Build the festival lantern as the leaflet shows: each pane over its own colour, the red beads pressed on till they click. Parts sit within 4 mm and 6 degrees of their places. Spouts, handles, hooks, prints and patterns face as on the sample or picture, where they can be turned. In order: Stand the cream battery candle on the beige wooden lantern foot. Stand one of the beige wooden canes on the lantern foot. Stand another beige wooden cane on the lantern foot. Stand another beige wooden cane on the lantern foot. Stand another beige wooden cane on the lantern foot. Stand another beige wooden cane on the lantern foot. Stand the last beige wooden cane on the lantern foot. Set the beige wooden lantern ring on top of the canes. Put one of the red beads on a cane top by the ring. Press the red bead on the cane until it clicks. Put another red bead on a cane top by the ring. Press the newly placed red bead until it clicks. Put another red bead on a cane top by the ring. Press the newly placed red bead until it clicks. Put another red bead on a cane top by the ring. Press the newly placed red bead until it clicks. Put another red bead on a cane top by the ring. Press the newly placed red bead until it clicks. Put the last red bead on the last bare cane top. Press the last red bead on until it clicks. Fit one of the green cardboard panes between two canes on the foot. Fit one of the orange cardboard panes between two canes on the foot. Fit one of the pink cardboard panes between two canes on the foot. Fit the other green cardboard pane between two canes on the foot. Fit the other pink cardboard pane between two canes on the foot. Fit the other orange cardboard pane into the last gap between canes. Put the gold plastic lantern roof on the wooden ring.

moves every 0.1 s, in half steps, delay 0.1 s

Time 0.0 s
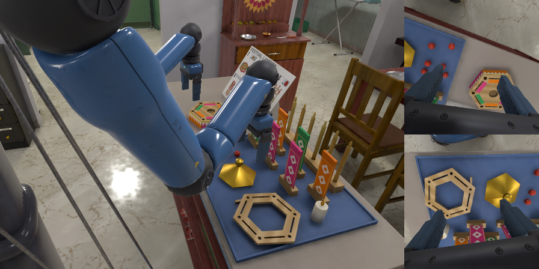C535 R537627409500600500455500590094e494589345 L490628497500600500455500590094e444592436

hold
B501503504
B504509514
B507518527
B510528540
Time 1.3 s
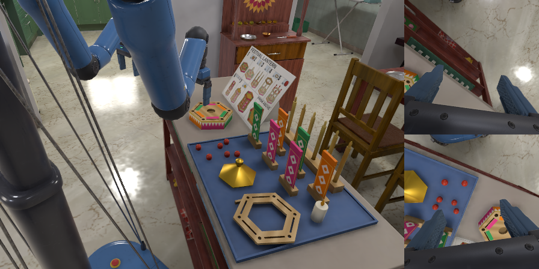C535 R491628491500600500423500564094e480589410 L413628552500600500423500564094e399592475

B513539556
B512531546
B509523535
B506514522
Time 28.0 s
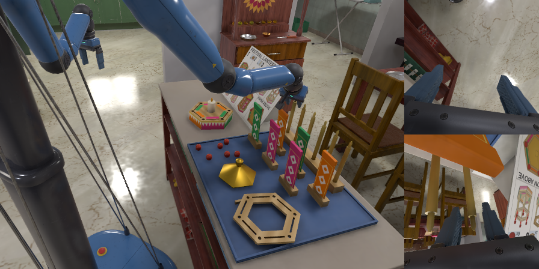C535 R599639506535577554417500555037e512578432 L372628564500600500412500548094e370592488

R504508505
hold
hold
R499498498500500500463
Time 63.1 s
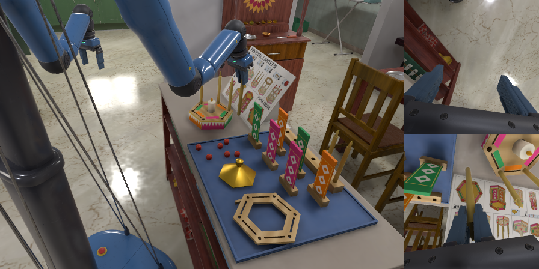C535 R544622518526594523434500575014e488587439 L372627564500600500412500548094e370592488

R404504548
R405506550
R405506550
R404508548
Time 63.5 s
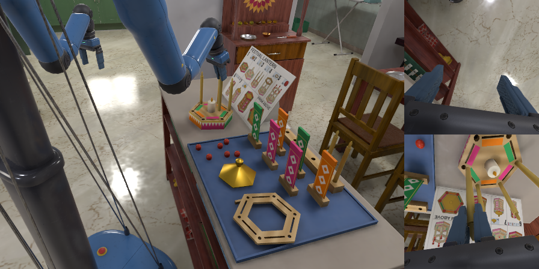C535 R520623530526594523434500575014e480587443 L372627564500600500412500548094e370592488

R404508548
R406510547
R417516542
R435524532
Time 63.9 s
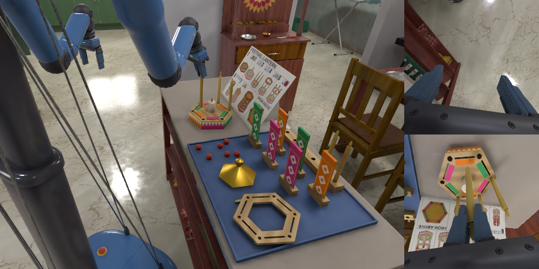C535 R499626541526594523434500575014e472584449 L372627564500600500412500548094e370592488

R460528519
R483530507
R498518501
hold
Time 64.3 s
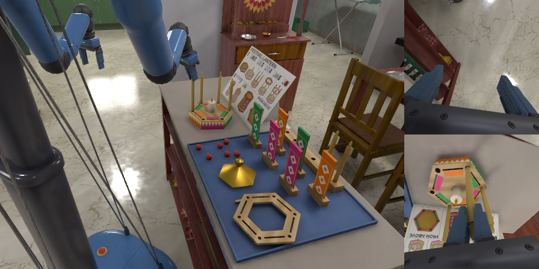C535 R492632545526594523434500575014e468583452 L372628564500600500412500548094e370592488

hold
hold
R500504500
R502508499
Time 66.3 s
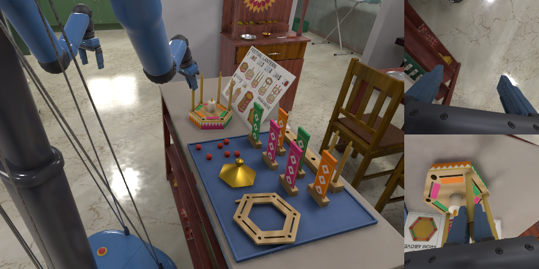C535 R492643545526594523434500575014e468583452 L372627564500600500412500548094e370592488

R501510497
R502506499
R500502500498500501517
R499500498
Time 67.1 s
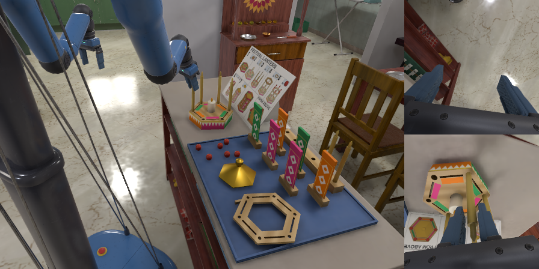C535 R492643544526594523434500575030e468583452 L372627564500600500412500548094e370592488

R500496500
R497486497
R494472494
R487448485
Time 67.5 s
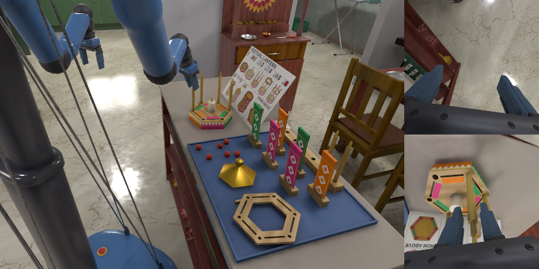C535 R492641544526594523434500575031e468583451 L372627564500600500412500548094e370592488

R488428475
R508428460
R533440445
R558462437
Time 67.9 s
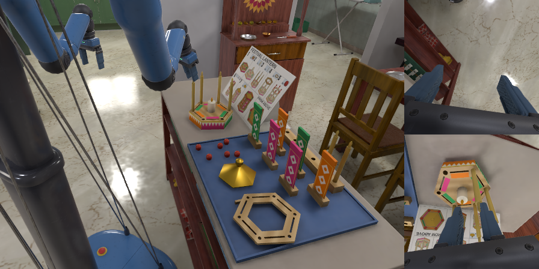C535 R492627537526594523434500575031e468586447 L372628564500600500412500548094e370592488

R575482434498502501506
R583492431499504503500
R585496433499504503500
R585498433
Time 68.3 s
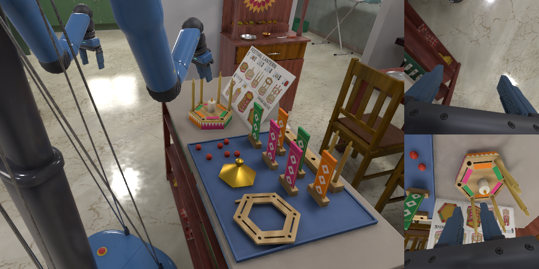C535 R508622523525594522435499576031e472591437 L373627564500600500412500548094e370592488

R582496434498504501500
R581496432
R583496431498504501500
R584498433
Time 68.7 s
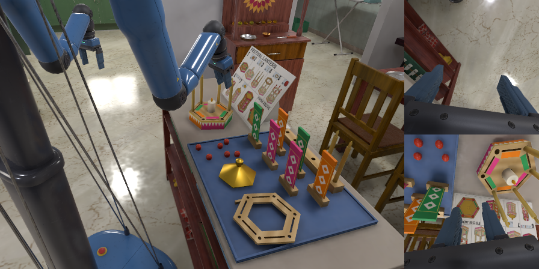C535 R527622508525595521437499578037e477593429 L372627564500600500412500548094e370592488

R584496435498504501500
R582496434
R582496434
R582498434498504501500
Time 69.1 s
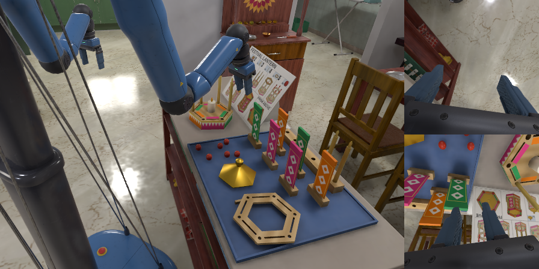C535 R545621493524595520438499579037e482594425 L372627564500600500412500548094e370592488

R584498433498506501500
R584498433498506501500
R584500435
R585502437498506501500
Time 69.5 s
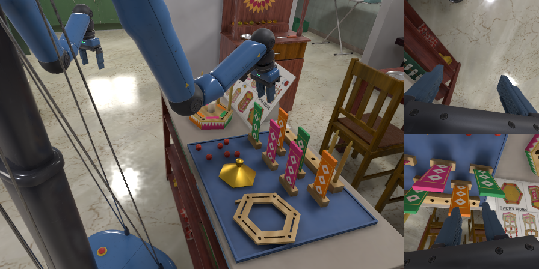C535 R564621478524595518441499581037e489593422 L372627564500600500412500548094e370592488

R585504437498508501500
R585506437498508501500
R585508437498508501500
R587508438500508500500
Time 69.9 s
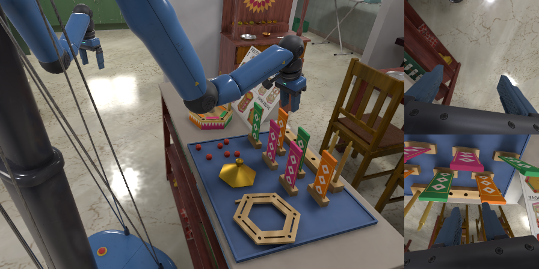C535 R583622464524596516446500584037e499589420 L372627564500600500412500548094e370592488

R585510439500510500500
R585510439498510501500
R586510441498510501500
R580510447498508501500
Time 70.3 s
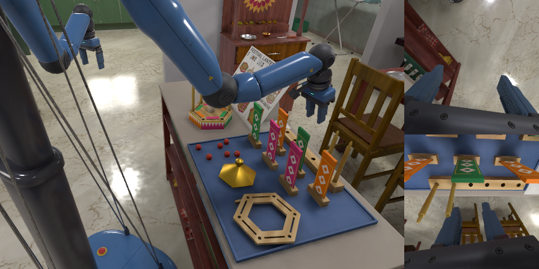C535 R602625451524596514451500587037e512583417 L372627564500600500412500548094e370592488

R567512455498506501500
R544518473498504501500
R522522489
R508514498
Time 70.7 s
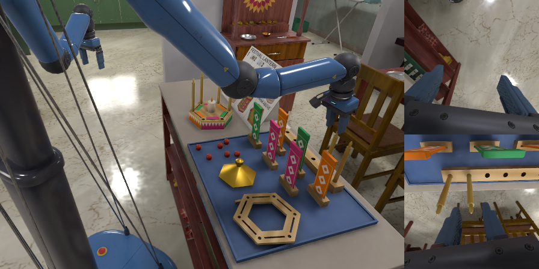C535 R614629443523597512455500589037e523575416 L373627564500600500412500548094e370592488

hold
hold
hold
R501508502
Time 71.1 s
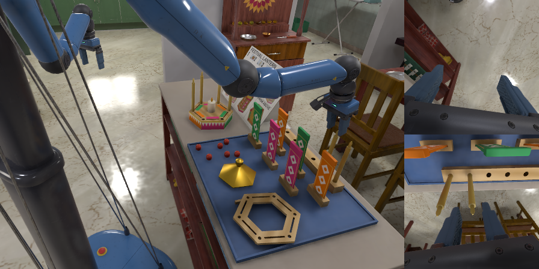C535 R615630443523597511455500589037e524574416 L372628564500600500412500548094e370592488

R505518503
R508530504
R510538505
R510542505
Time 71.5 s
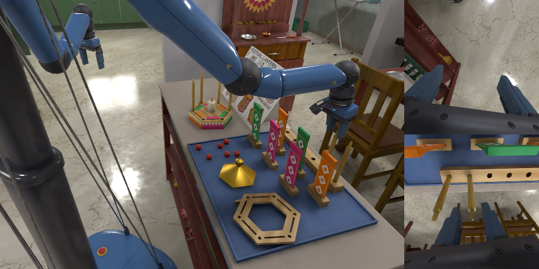C535 R616635443523597511455500589037e525573416 L372627564500600500412500548094e370592488

R508540506
R508530504
R505522503
hold
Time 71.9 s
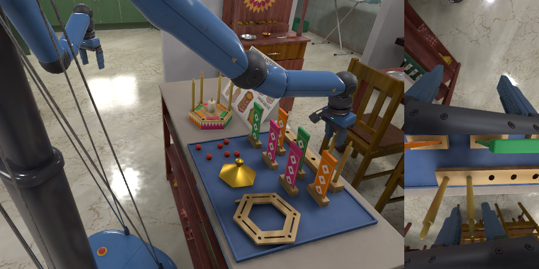C535 R618643445523597511455500589037e529568417 L372627564500600500412500548094e370592488

R500502500
hold
R500500500500502500463
hold
hold
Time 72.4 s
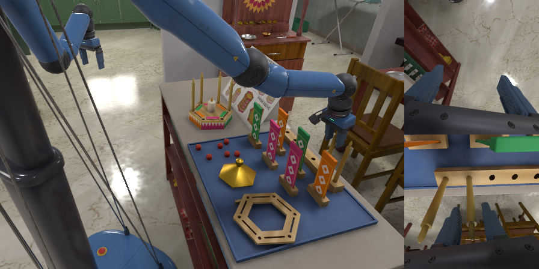C535 R618644445523597511456500590037e530567418 L372627564500600500412500548094e370592488

hold
hold
hold
hold
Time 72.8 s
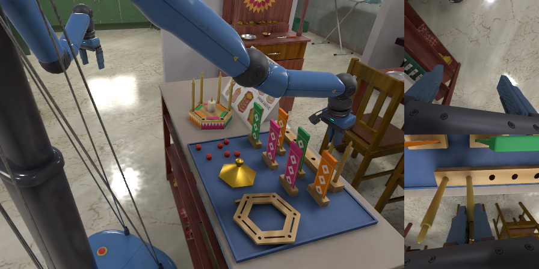C535 R618644445523597511456500590014e530567418 L372627564500600500412500548094e370592488

hold
R499484498
R500464500
R497442503
R494430513
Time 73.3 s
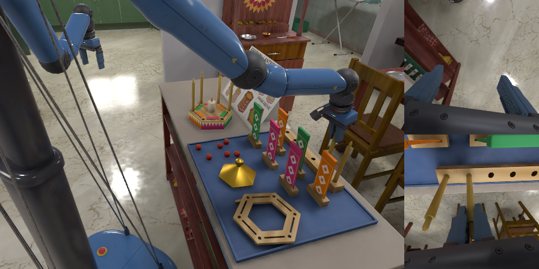C535 R618639445523597511456500590014e529569417 L373627564500600500412500548094e370592488

R483440539
R473462567
R466476589
R462480598
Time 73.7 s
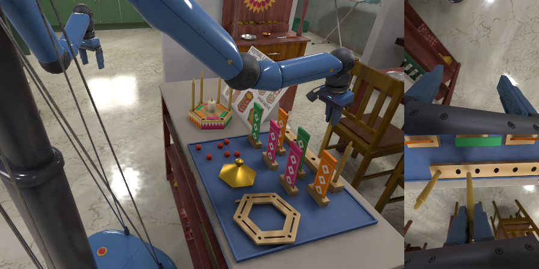C535 R614627455523597511456500590014e525571421 L372627564500600500412500548094e370592488

R456484598
R448486594
R438490589502498499500
R432492583
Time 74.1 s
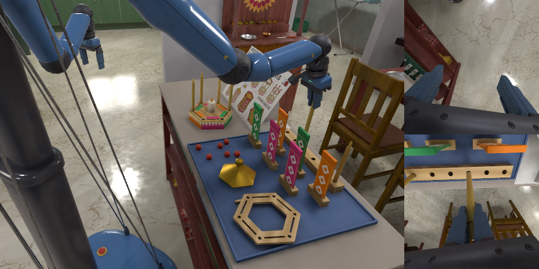C535 R603624477523597511456500590014e521571430 L373628564500600500412500548094e370592488

R423494575
R418496571
R414500566
R411502562
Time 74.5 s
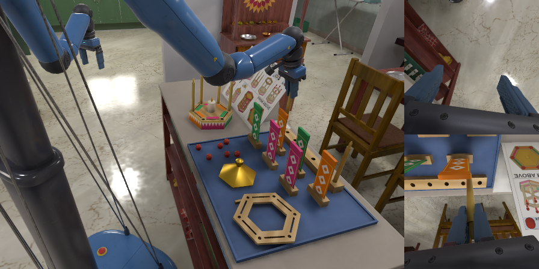C535 R586623493524596512455500589014e511576437 L372627564500600500412500548094e370592488

R408504559
R409502557
R408502555
R406506555
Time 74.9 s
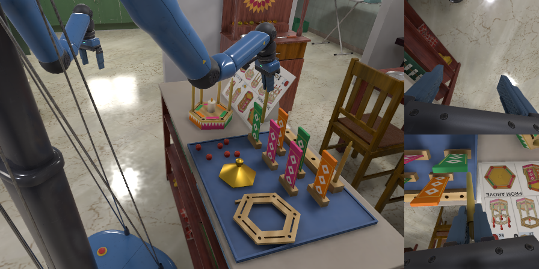C535 R566624506524596512455500589014e501580440 L372627564500600500412500548094e370592488

R406506553
R405506552
R403506550
R407508549501500502500
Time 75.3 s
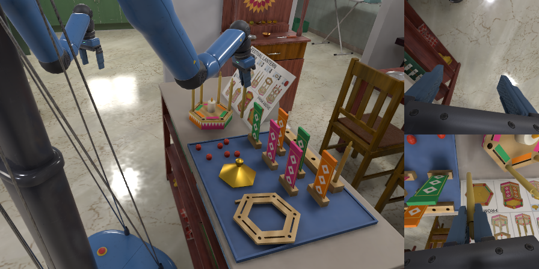C535 R545625518524596512455500589014e491583444 L372627564500600500412500548094e370592488

R417514543
R433522534
R460528519
R485530507
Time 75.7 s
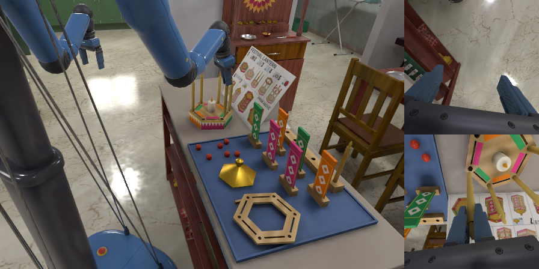C535 R528629527523597512455500589014e484583447 L372628564500600500412500548094e370592488

R498520501
hold
hold
hold
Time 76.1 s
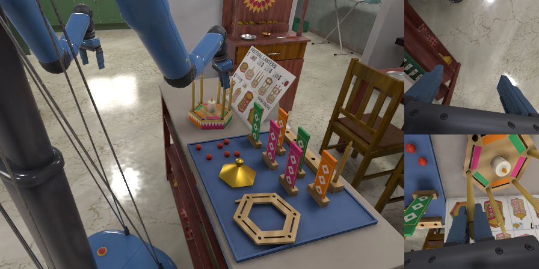C535 R527633527523597512455500589014e483583447 L373627564500600500412500548094e370592488

R499502498
R499506498
R500510500
R500512500
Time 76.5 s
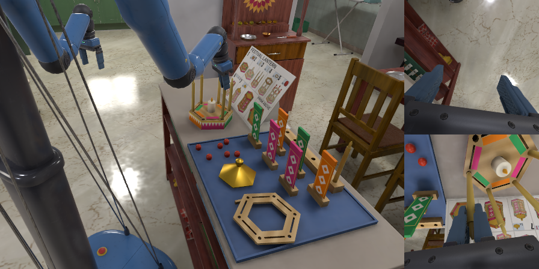C535 R527634527523597512455500589014e483584447 L372628564500600500412500548094e370592488

R500514500
R499520498
R499528498
R500534500
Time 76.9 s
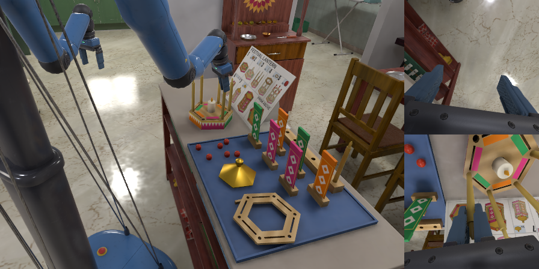C535 R527636527523597512455500589014e483583447 L372627564500600500412500548094e370592488

R500536500
R502538499
R502536499
R502530499
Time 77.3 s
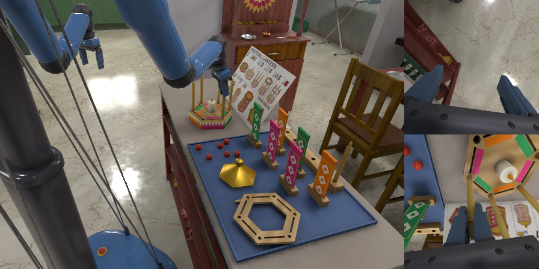C535 R527642527523597512455500589014e483584447 L372627564500600500412500548094e370592488

R500520500
hold
hold
hold
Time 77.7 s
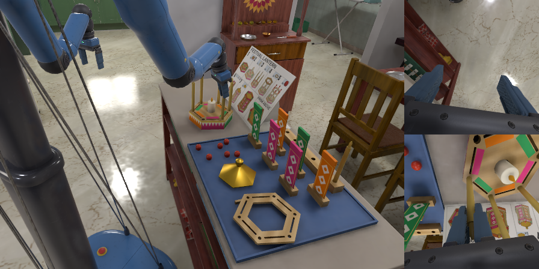C535 R527643527524596512455500589014e483583447 L372627563500600500412500548094e370592488

R502514499
R501510497
R499504498
R499502498498500501517
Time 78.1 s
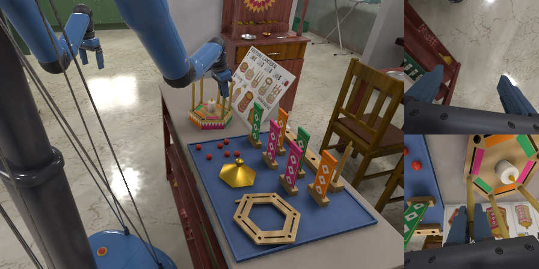C535 R527643527523596512455500589014e483583447 L372628564500600500412500548094e370592488

R500500500
hold
hold
hold
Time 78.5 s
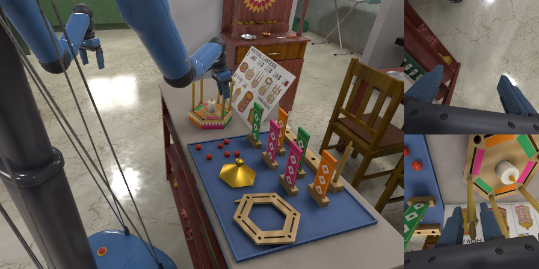C535 R527643527523597511455500589031e483583447 L372627564500600500412500548094e370592488

hold
R499498498
R497486497
R492468496
R491442492
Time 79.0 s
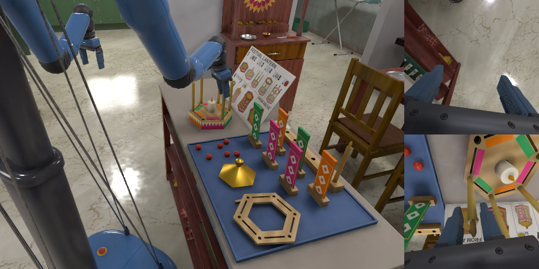C535 R527642527523597511455500589031e483584447 L372627564500600500412500548094e370592488

R493420485502502499500
R514416479
R538424469499502498500
R556448452
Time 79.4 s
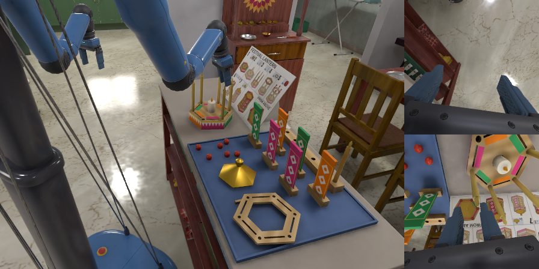C535 R527627524524596512456499590031e482585445 L372627564500600500412500548094e370592488

R566474437500502500506
R570490425500502500500
R571496420
R570498418499502498500
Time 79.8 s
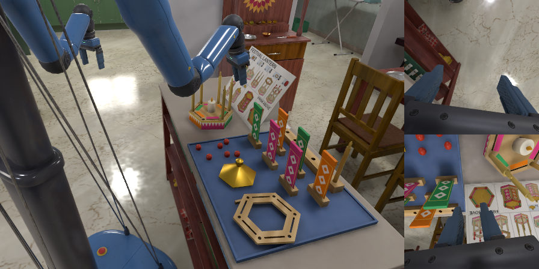C535 R543619509524596512457500590033e487587439 L373628564500600500412500548094e370592488

R570496418
R570498418
R571498420500502500500
R571498420
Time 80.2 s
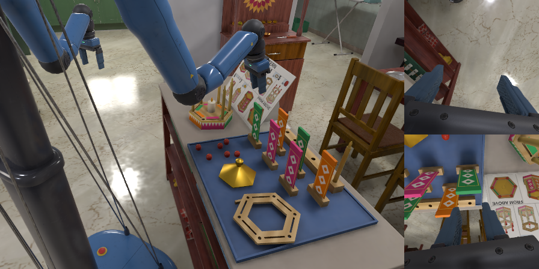C535 R558618491525596512458500591037e491589431 L372627564500600500412500548094e370592488

R571498420499502498500
R570498418
R570498418499502498500
R571500420501504497500
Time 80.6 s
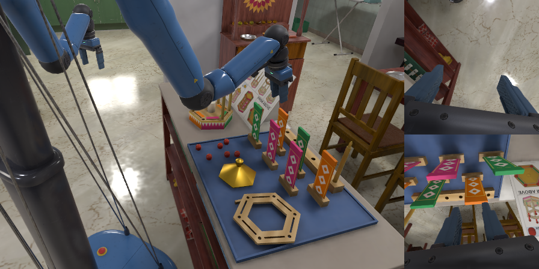C535 R574618473526596512459500591037e497589424 L372627564500600500412500548094e370592488

R571502420501506497500
R574506422499508498500
R574510422499510498500
R574514422501510496500
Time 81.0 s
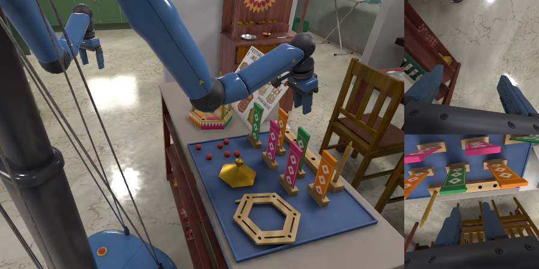C535 R590619456527596511464500593037e504587419 L372627564500600500412500548094e370592488

R572516422501512496500
R572520424501514496500
R573520426501514496500
R568520430501514496500
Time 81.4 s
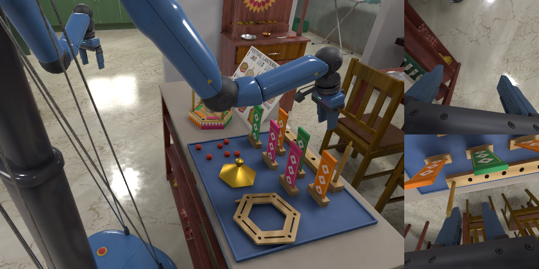C535 R607624439531595509473500596037e512584414 L372627564500600500412500548094e370592488

R559522441501512496500
R541524464501508496500
R522522484499504498500
R508514498
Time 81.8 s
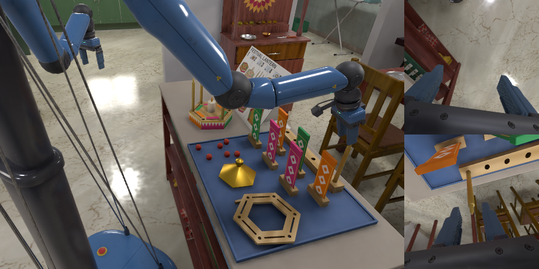C535 R618629428533594507480500598037e519579410 L373627564500600500412500548094e370592488

hold
hold
hold
R503508501
